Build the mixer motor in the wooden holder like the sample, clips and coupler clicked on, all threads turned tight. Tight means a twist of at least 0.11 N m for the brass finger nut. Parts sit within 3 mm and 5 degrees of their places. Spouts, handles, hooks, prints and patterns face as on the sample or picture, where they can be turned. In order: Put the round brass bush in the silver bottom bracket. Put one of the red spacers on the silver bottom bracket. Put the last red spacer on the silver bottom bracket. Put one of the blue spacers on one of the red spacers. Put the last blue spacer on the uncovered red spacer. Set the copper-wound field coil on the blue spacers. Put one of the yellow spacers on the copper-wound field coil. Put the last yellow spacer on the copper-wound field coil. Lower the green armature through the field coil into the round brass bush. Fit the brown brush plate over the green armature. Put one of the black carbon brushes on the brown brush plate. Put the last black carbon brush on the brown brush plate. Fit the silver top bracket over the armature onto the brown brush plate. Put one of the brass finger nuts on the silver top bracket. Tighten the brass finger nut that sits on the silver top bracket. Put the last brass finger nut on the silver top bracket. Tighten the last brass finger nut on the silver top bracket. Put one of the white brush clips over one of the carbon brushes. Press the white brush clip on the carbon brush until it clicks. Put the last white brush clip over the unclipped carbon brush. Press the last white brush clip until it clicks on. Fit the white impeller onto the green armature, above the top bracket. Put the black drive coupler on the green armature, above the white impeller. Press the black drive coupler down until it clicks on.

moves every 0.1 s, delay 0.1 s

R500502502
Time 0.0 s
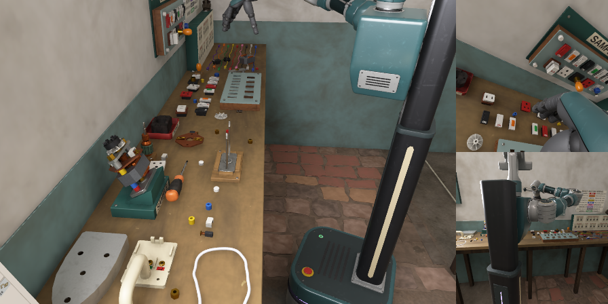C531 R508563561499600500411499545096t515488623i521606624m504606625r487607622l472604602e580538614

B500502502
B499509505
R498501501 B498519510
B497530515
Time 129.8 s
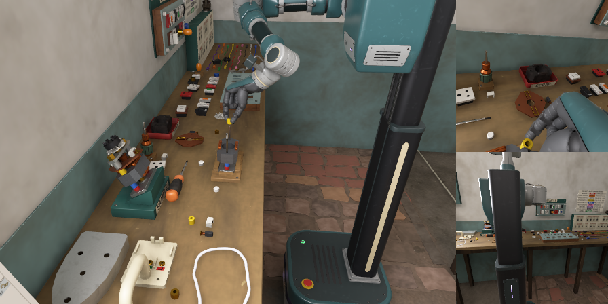C531 R499610480472593475431499572002t515535624i516559626m506545562r490543556l478542551e515542554

R501501502
R501506502
R501513502
R501520502
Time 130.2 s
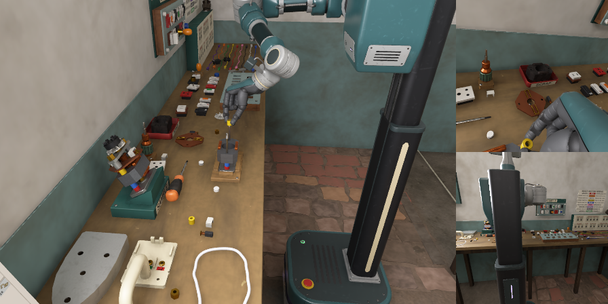C531 R499611481472593475431499572002t515535624i516559626m506545562r490543556l478542551e515543554

R501524501
R501523501
R501518502500501500500
R501513502
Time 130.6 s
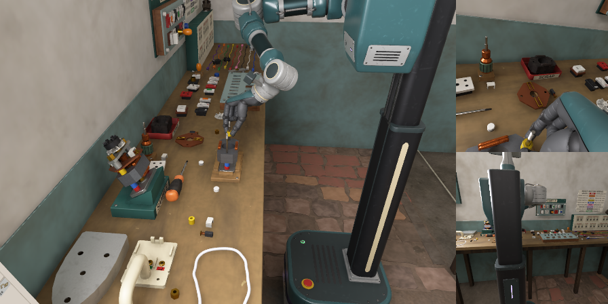C531 R499621481472593475431499572002t515535624i516559626m506545562r490543556l478542551e515548552

R501509501
R501505501
hold
hold
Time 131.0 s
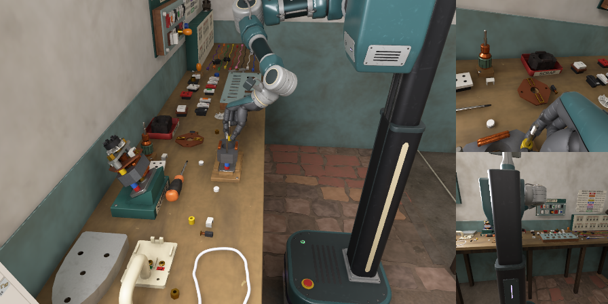C531 R499624481472593475431499573002t515535624i516559626m506545562r490543556l478542551e515550551

R501501502t500505498i501494498
R501501502500501500500t499500500i500499500
Rt500499500i500501500
Rt500499500i500502500
Rt500498500i499502500
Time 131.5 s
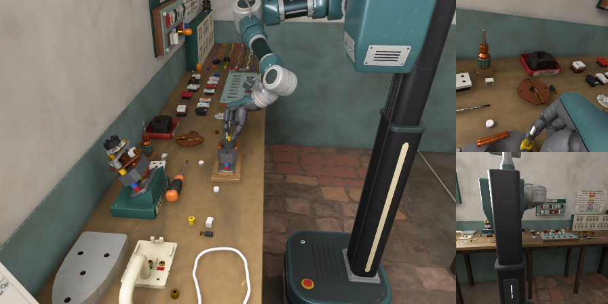C531 R499624481472593476432499573005t515533625i516560626m506545562r490543556l478542551e515550551

Rt500498500i499503500
Rt500494500i499506500m500499504r500498503l501498502
R501499501t500496500r500497504l500499503
R503494504m500499508r500498506l501498505
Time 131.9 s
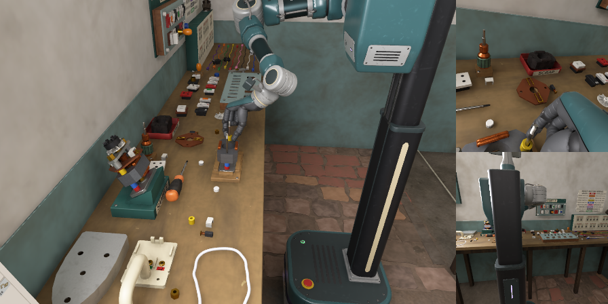C531 R499624481472593476432499573011t515529625i515564626m506544565r490542558l478541552e515551551

R505488507m500500505l500499504
R501478515500502500500m500500503
R495469522499505500500t500499500m500500502r500500502l500500502
R488465527499507500500t500498500i500501500m500500502r500500502
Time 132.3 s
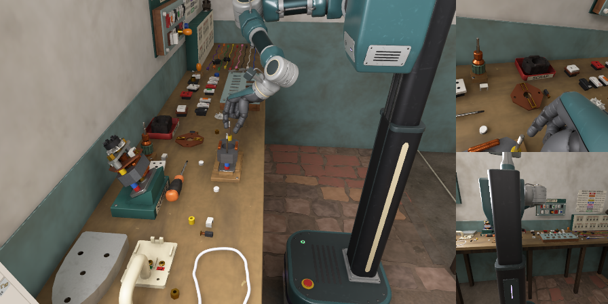C531 R499616485472593476433499575013t515527625i515567626m507544570r490540563l478540557e515547554

R483466529499508500500m500500502r500500502l501500502
R483469527500508500500t500499500m500500502r500500502
R485474523500507500500m500500502e502480505
R489482516500505501500e499480497
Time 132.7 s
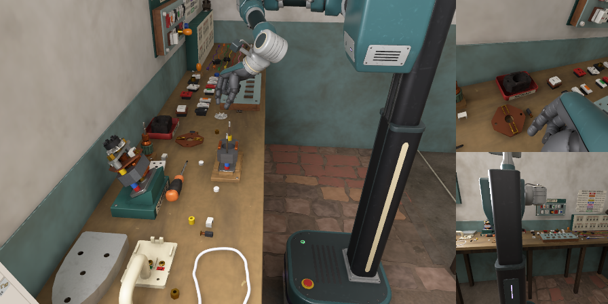C531 R493602496469593478443500582015t515526625i515568626m507543573r490540565l479539559e517538566

R493488511500503501500e498483492
R497494506e497489488
R500500503
hold
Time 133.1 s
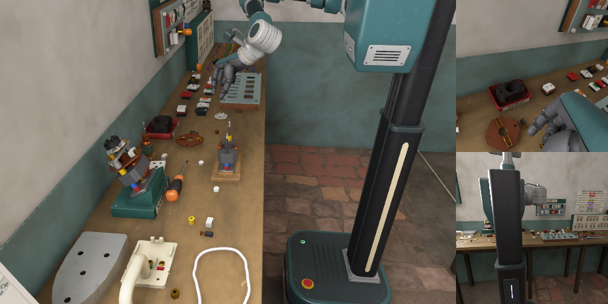C531 R490598500468592479446500584015t515526625i515568626m507543574r490540566l479540559e519530570

hold
hold
B500504500
B500512500
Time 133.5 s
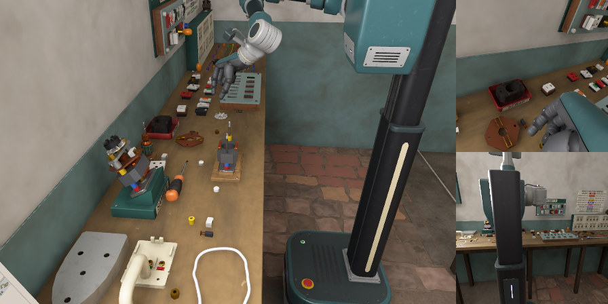C531 R490597500468592479446500584015t515526625i515568626m507543574r490540566l479540559e519530570

B500522500
B500532500
B500540500
B500547500
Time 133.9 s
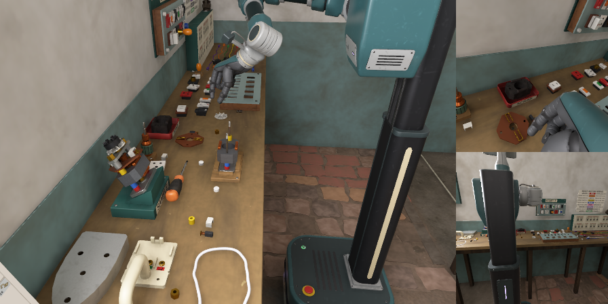C531 R489597490468592479445500584015t515526625i515568626m507543574r490540566l479540559e518530561

B500552499
B500558500
B500562500
B500563500
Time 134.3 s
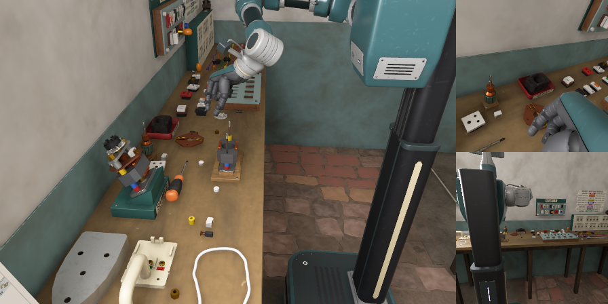C531 R486598466468592479446500584015t515526625i515568626m507543574r490540566l479540559e515530535

B500563500
B500562500
B500559500
B500555500
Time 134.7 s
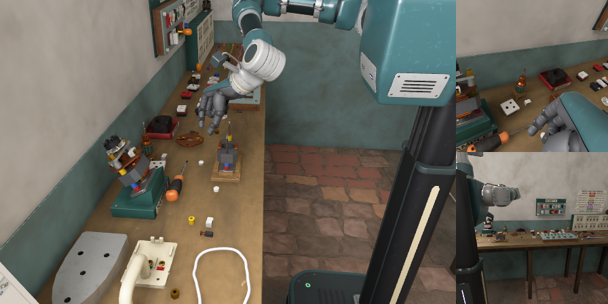C531 R484598440468592479446500584015t515526625i515568626m507543574r490540566l479540559e512530508

B500550500
B500543500
B500536500
B500527500
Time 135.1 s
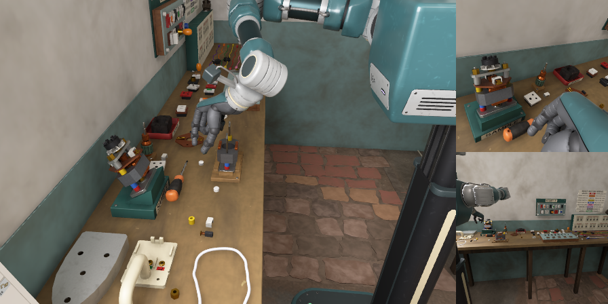C531 R482598418468592479446500584015t515526625i515568626m507543574r490540566l479540559e510530486

B500518500
B500508500
hold
hold
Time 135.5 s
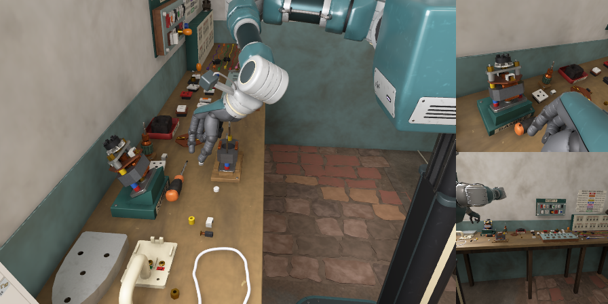C531 R481598411468592479446500584015t515526625i515568626m507543574r490540566l479540559e509530478

hold
hold
hold
R501508498 B500500500
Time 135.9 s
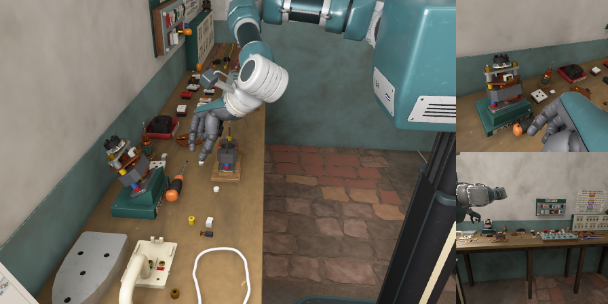C531 R481597413468592479446500584015t515526625i515568626m507543574r490540566l479540559e509530478

R501517499
R501525499
R501530498
R501533498
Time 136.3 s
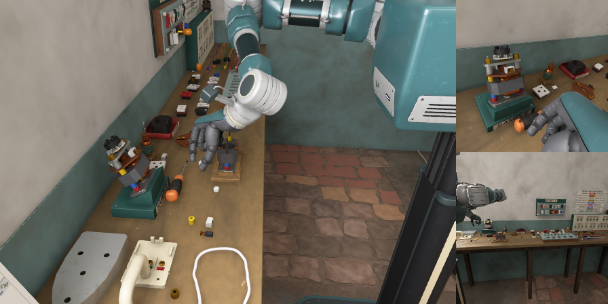C531 R481606413468592479446500584015t515526625i515568626m507543574r490540566l479540559e508534477

R501533498
R501532498
R500532498
R499532497
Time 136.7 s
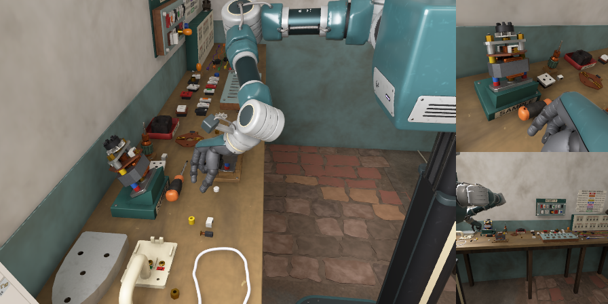C531 R481620412468592479446500584015t515526625i515568626m507543574r490540566l479540559e508543474

R498531496
R497524497
R497516497
R499508497
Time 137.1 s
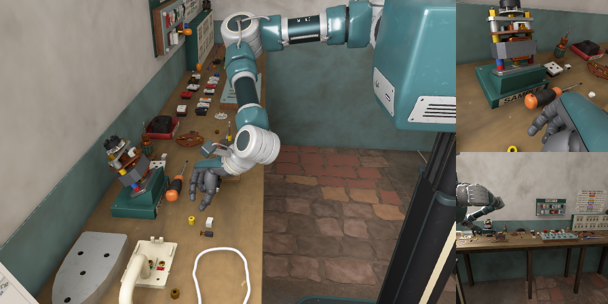C531 R479632411468592479446500584015t515526625i515568626m507543574r490540566l479540559e508551471

hold
hold
R500499500
hold
hold
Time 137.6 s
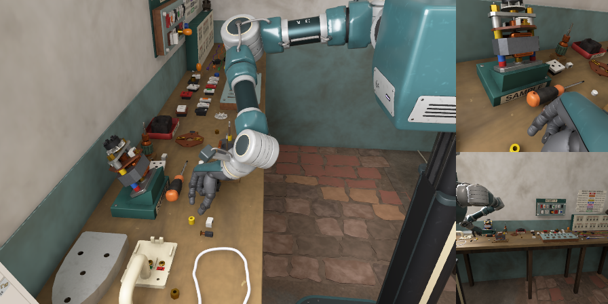C531 R479633411468592479446500584015t515526625i515568626m507543574r490540566l479540559e508552470

R501499498
R500498497
R500499497
hold
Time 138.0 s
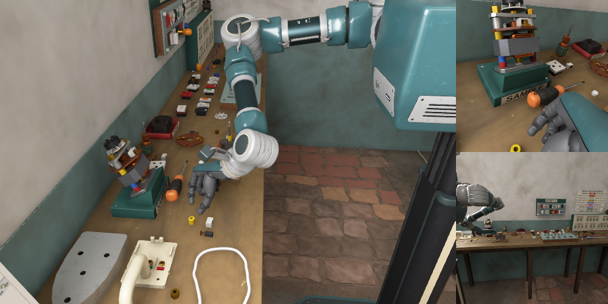C531 R479633410468592479446500584015t515526625i515568626m507543574r490540566l479540559e508552470

hold
hold
R500506498
R498512498
R497515497
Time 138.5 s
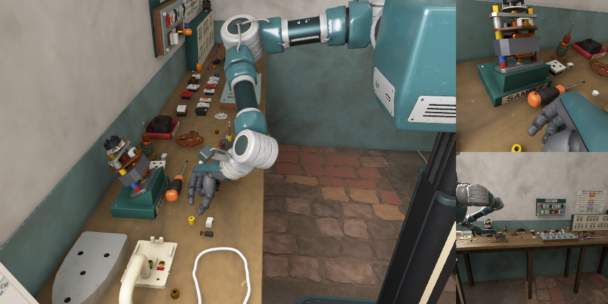C531 R478634410468592479446500584015t515526625i515568626m507543574r490540566l479540559e508553470

R496515496t500503500i500496500
R497514496t501505499i501493498
R498510497t500502500i500497499
R499505498t500501500
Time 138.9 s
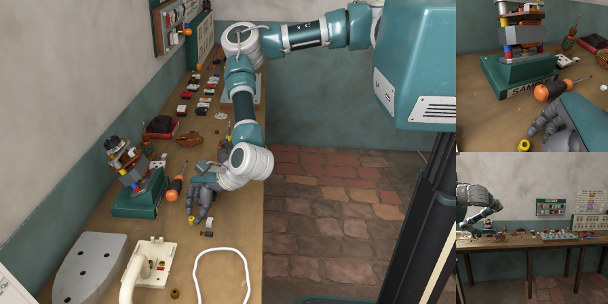C531 R477641409468592479446500584011t515528624i515565626m507543574r490540566l479540559e508557467

R500501499
hold
Rt500502500i500499500
Rt500505500i500497500
hold
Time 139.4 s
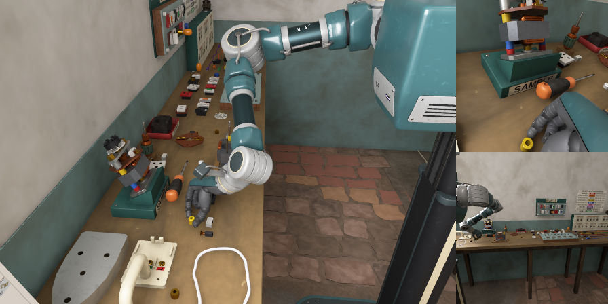C531 R476642409468592479446500584009t515530624i515564625m507543574r490540566l479540559e508558467

Rt500505500i501496500
Rt500504500i501496500
Rt500502500
Rt500503499
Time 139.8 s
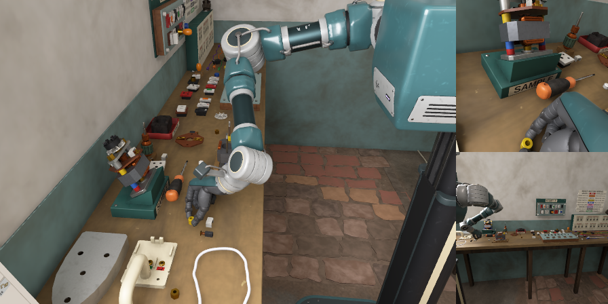C531 R476642409468592479446500584003t515534625i516561626m507543574r490540566l479540559e508558467

Rt501508497i501494497m500500498r500500498l500500499
Rt501512496i501490496m500500497r500500497l500500497
Rm500500497
R501500499t501510497m500500497r500500497l501501498
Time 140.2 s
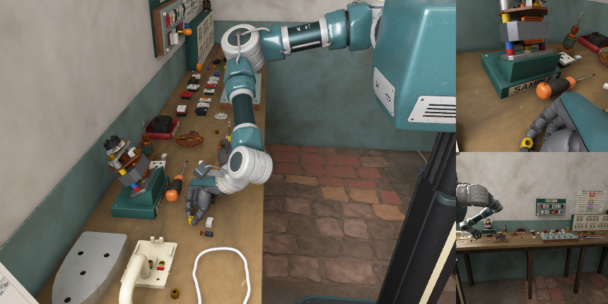C531 R476642409468592479446500584001t515536624i516560625m507544571r490540563l479540557e508557467

Rm500500497r500500497l501501498
Rm500500497l501501498
R501498499m500500497r500500497l500500498
R501491499
R502482501m500500497r500501497l500500498
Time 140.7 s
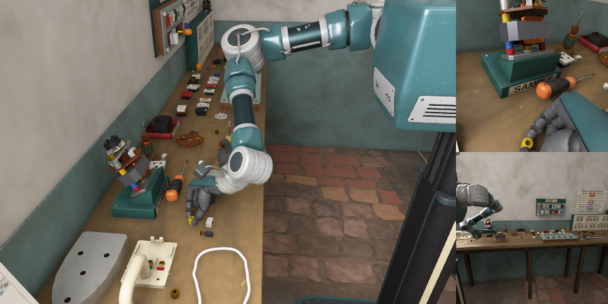C531 R476642409468592479446500584001t515536624i516560625m507544567r490540560l479541554e508557467

R506472511500502500500
R510465522500505500500m500500497l500501498
R514465532500506500500
R517470539500507500500m500501498r500501499
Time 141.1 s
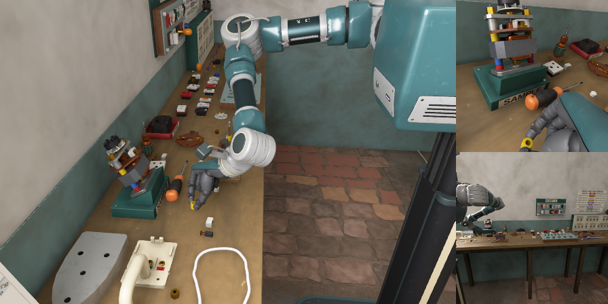C531 R478631414467592480449500586001t515536624i516560625m507544564r490541557l479541552e508550473

R518473543500508500500
R518474543501508500500
R518474542501508500500r499501499
R519475542500509499500
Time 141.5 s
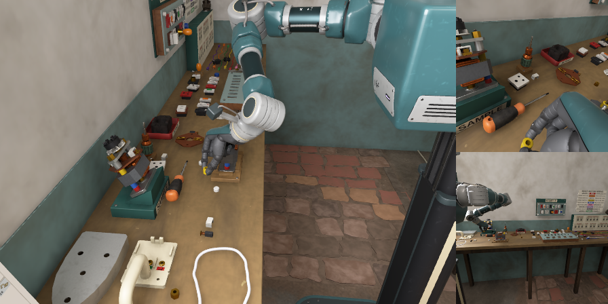C531 R486618432465592484458500591002t515536624i516560625m507545562r490542556l478541551e513542489

R519475542500508499500
R518475542501508500500
R517479539501508500500
R515486534501507500500
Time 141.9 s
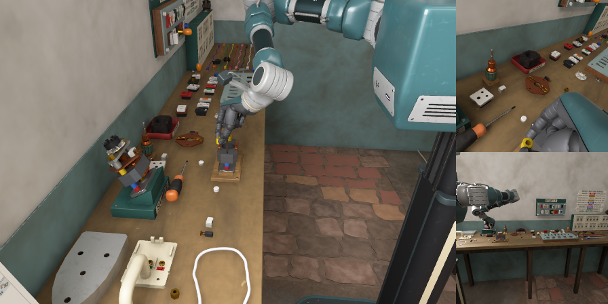C531 R493607451464592488469501595002t515536624i516560625m507545562r490543556l478542551e523535506

R510498521500504500500
R504507509
R501507501
R501502499501501500500
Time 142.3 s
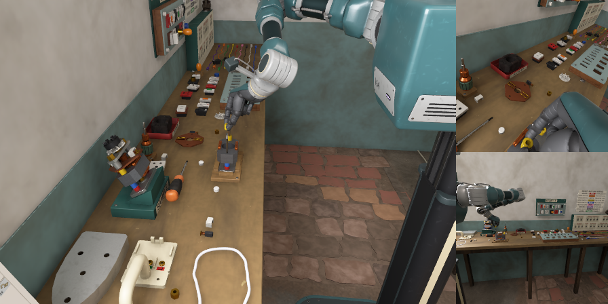C531 R498606461463592490476501597002t515536624i516560625m507545562r490543556l478542551e531533515

hold
hold
R501500499
hold
R501500498
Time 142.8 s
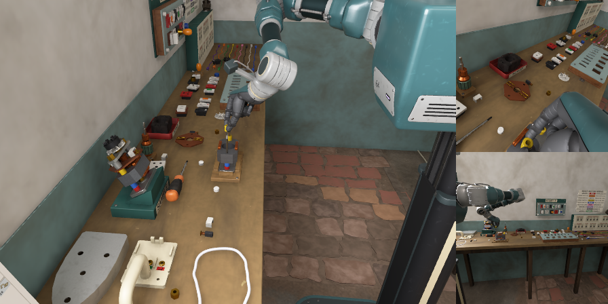C531 R498606461463592491477500597002t515536624i516560625m507545562r490543556l478542551e530534515

hold
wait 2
R501501498
R500504498
R500505498501500500500
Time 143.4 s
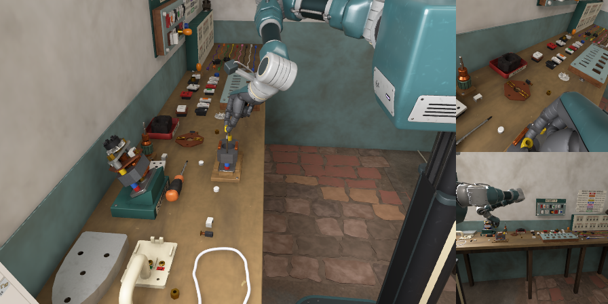C531 R498607461463592491477500597002t515536624i516560625m507545562r490543556l478542551e530534514

R501505498
R501505498
R501504499
R501502499
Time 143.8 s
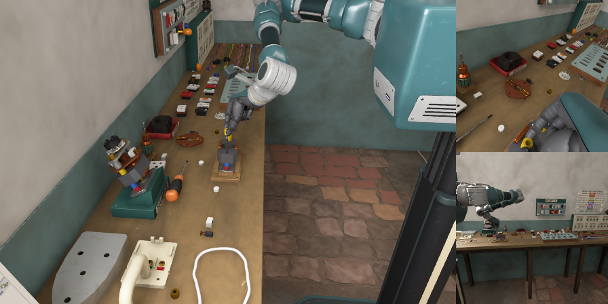C531 R498609461463593492477499597002t515536624i516560625m507545562r490543556l478542551e529536513

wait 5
R501499499
hold
hold
R501505498
R501512498
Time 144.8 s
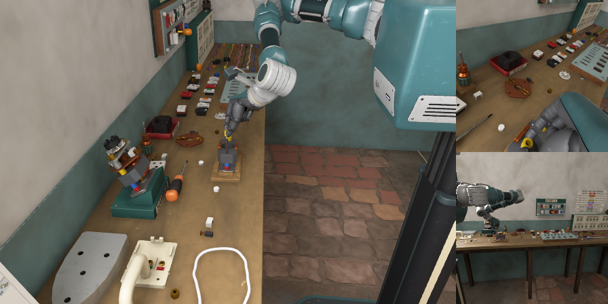C531 R498610461463593492477499597002t515536624i516560625m507545562r490543556l478542551e529536513

R501519499
R501523499
R501522499e497510497
R501518499e497507496
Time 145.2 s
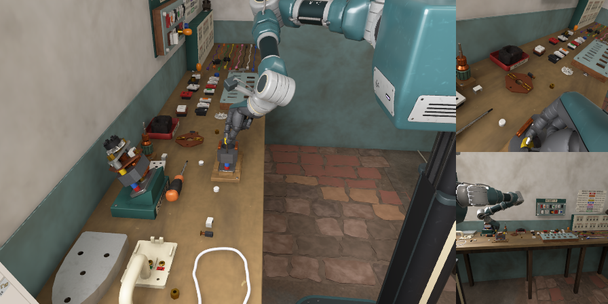C531 R498617461463593492477499597002t515536624i516560625m507545562r490543556l478542551e528541512

R501513499
R501508499
R501504499
hold
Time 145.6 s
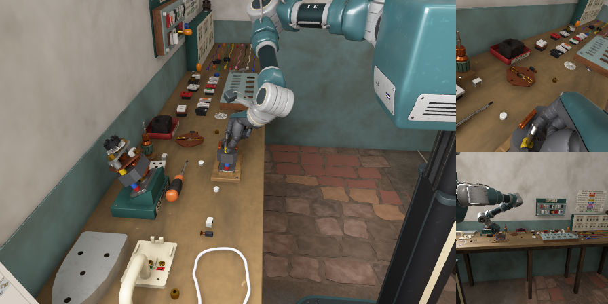C531 R498623461463593492477499597002t515536624i516560625m507545562r490543556l478542551e526543510

R501499499
hold
Rt501507498i501493498
Rt500502499i500497499
R501500498500501500500t500499500i500501500
Rt500499500i500501500
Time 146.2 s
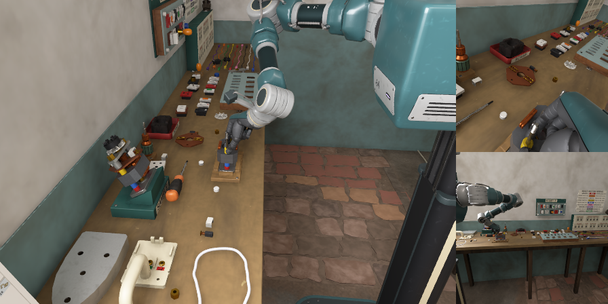C531 R498624461463593492477499597002t515535624i516560625m507545562r490543556l478542551e526544510

Rt500498500i500502500
Rt500497500i500502500
Rt500496500i500504500
R501499499i500503500m500500501r500500501
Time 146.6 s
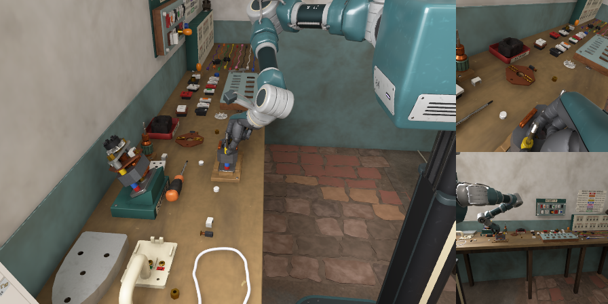C531 R498624461463593492478499597006t515533624i516563625m507545562r490543556l478542551e526544510

R502498499t500496500i500501500m500499505r500497503l500499504
R504493500m500498507r500498506l500499503
R504487502i499500500m499498508r500499504l501498506
R489483506500501501500t500499500m499500505r500500503l501499504
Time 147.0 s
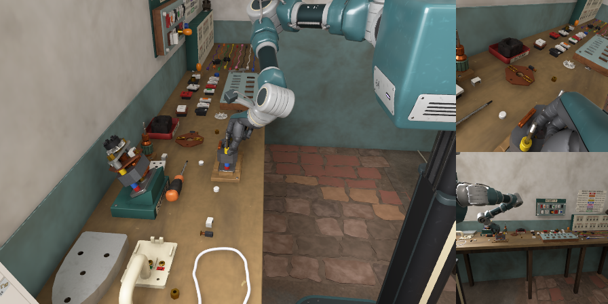C531 R498623461463593492477500597011t515529624i515566625m507543567r490540559l478541554e526543510

R472483510500502502500t500496500i500503500m499501504r500500502l500500503
R459487512499503502500t500494500i500506500m500500502r500500502l500500502
R454492513499503502500m500500502r500500502
R452494513500503503500r500500502
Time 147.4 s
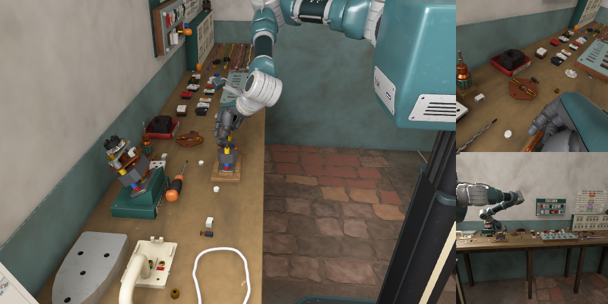C531 R488616465461592492480500598016t515525624i515569625m506543573r490540563l478540558e529538513

R452494512500503503500m500501501r500500502l501500501
R453493513499503503500r500500502
R454492515499504503500
R456490518500505504500e494497493
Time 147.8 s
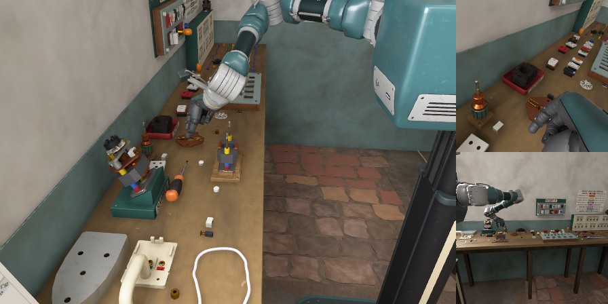C531 R467614471458590493485500599021t515522624i515572625m506543574r490540565l479539560e528536512

R459490520500506505500e494497493
R464495519499506505500e494501493
R470501515499505505500
R481507507
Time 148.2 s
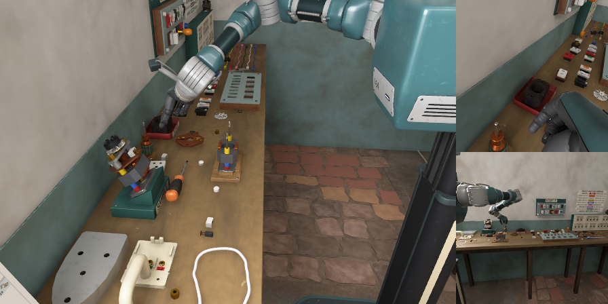C531 R448611480452588496493501600021t515522624i515572625m506544574r490540566l479539560e525535509

R491509501
R497506499
hold
hold
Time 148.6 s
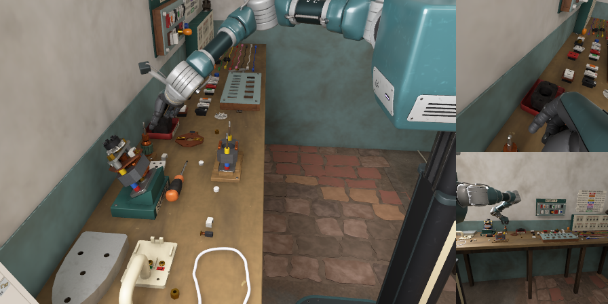C531 R442614482450586497495501600021t515522624i515572625m506544574r490540566l479539560e523538507

hold
R498504498
R495510498
R492514498
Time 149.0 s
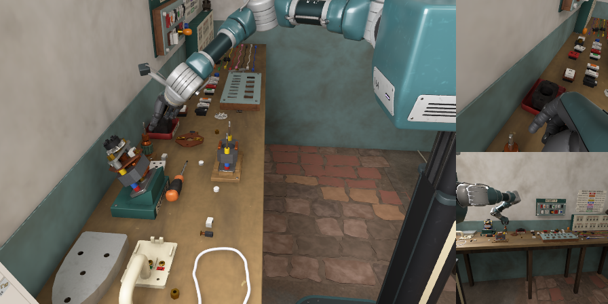C531 R441615482450586497495501600021t515522624i515572625m506544574r490540566l479539560e523538506

R492514498
R493514498
R494512499t500502500i500498500
R495510499t500504500i500496500
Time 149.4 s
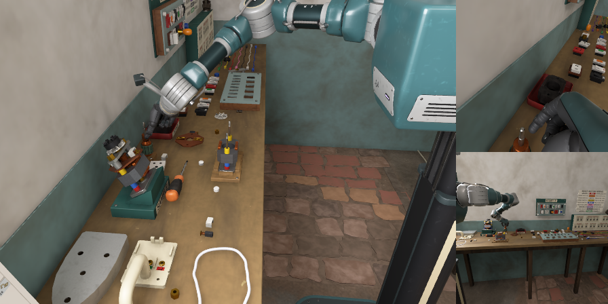C531 R438622482450586497495501600021t515522624i515572625m506544574r490540566l479539560e520542503

R496508499
R498504499t500501500i500499500
Rt501508499i501492499m500500499r500500498l500500499
Rt500501500i500499500m500500501r501500500l500499500
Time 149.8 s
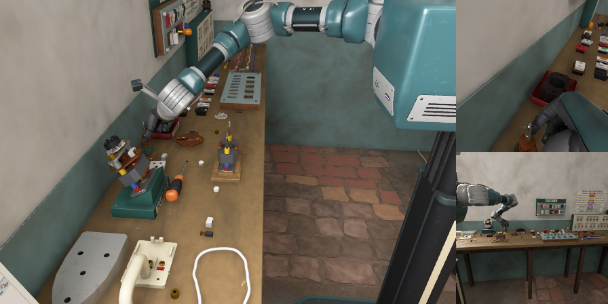C531 R436625482450586497495501600016t515526624i515569625m506544574r490540566l479539560e519545501

Rt501507499i501492499m500500498r500500498l500500498
Rt501512497i502487497m500500497r500500497l501500497
Rt502519494i503481494
Ri502483494m500500497r500500497l501501497
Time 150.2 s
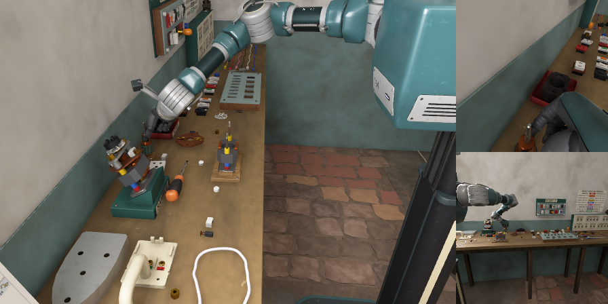C531 R436625482450586497495501600007t516531624i516563625m506544571r490540563l479539557e519545501

Rt501519494i502482494m500500497r500500497
Rm500500497l500500498
Rt502518494m500500497r500500497l500500498
R501498499i502482493m500500497l500500498
